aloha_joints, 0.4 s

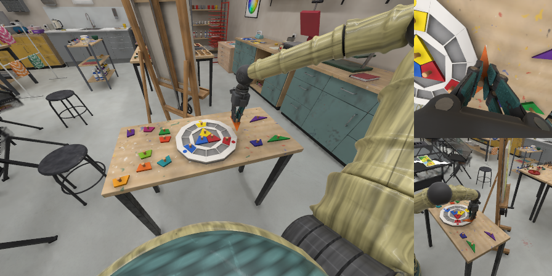R joints 150 47 15 108 -55 -60 37, 682 -420 897, 1 5 -100, -20 -98 -5, 13. Torso joints 495. Base. Head -21 43. Camera 128 -30 1349, 68 -26 -68, -36 -93 0
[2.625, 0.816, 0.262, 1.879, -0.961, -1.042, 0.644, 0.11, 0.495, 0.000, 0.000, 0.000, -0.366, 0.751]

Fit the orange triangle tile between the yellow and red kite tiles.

[2.496, 0.791, 0.452, 1.888, -0.923, -1.049, 0.334, 0.00, 0.495, 0.000, 0.000, 0.000, -0.365, 0.751]
